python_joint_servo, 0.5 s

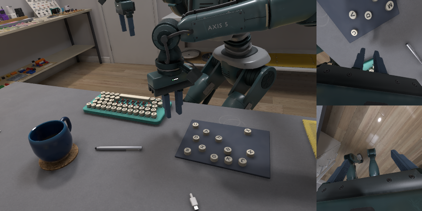R joints 108 46 -88 116 -72 98 -109, 382 -166 186, 0 0 -100, 0 -100 0, 110. L joints 109 67 -115 105 95 -81 126, 435 347 59, 0 0 -100, 100 -1 0, 23. Torso joints 251. Base. Camera 647 794 385, -30 -80 -52, -91 41 -10
right.servo_j([1.881, 0.811, -1.532, 2.021, -1.261, 1.711, -1.904])
right.gripper.move(0.110)
left.servo_j([1.898, 1.167, -2.002, 1.836, 1.661, -1.411, 2.200])
left.gripper.move(0.023)
torso.move(0.251)
base.move(0.000, 0.000, 0.000)

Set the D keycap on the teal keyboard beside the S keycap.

left.servo_j([1.873, 1.343, -2.002, 1.790, 1.604, -1.418, 2.255])
